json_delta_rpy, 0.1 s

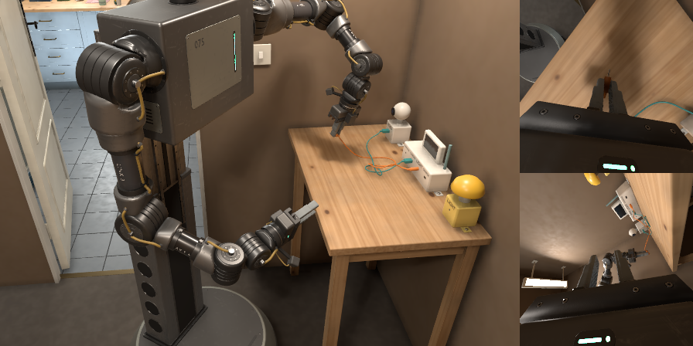R 366 79 118, 38 91 18, -31 31 -90, 30. L 240 590 92, -29 5 -96, 41 91 -8, 10. Base. Camera 721 -839 849, -41 74 -53, 87 49 0

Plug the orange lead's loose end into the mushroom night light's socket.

{"left": {"position": {"x": 20.6, "y": -14.4, "z": -1.6}, "rotation": {"roll": -0.5, "pitch": -2.2, "yaw": -7.7}, "grip": 0.00}}
